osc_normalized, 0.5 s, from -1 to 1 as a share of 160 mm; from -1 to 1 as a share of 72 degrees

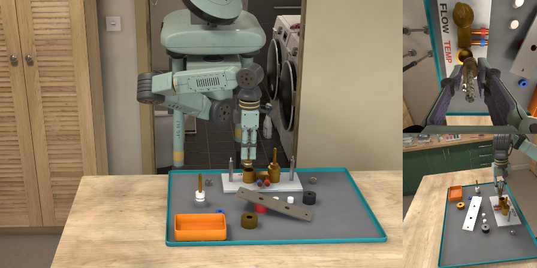R 636 86 126, 0 0 -100, 100 0 0, 26. Base. Camera 2307 -104 879, -92 2 -38, 3 100 0

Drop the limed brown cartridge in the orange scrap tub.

[0.579, -0.313, 0.077, 0.000, 0.000, 0.000, 1.00, 0.000, 0.000, 0.000]
